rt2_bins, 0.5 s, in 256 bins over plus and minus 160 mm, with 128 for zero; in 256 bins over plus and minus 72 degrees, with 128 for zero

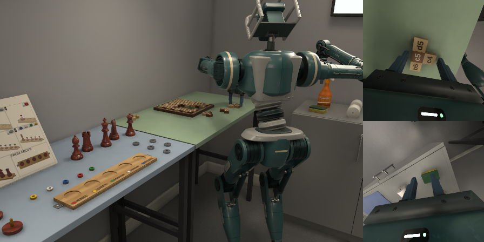R 260 -441 1013, 1 -1 -100, 87 50 0, 34. L 504 -29 824, 0 0 -100, -84 -55 0, 73. Base. Camera -1450 742 1373, 93 -19 -31, -20 -98 2

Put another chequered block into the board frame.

0 128 128 128 128 128 128 176 128 128 128 128 128 128 145 128 128 128
